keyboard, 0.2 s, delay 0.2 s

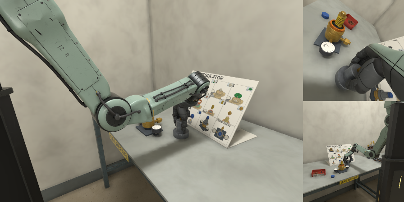R 119 381 766, 0 100 0, -22 0 98, 35, tips 19 27 148, 31 82 150, 8 81 149, -13 49 73. Base. Camera 1235, -2 31 95, 100 6 0

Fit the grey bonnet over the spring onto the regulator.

> r10 x15 ring 0 1 -2
